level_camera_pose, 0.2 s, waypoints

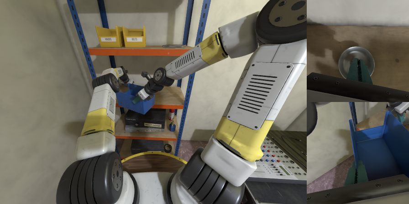R -113 330 548, -62 70 37, 48 -3 88, 3. L -222 442 978, 19 82 54, 94 0 -33, 6. Camera 476, 0 53 85, 100 0 0
R472583387438570537548497588003 L445610495519582554594500467006

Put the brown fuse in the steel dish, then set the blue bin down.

R472582387438569537548496588000 L444612495519582554594500467006
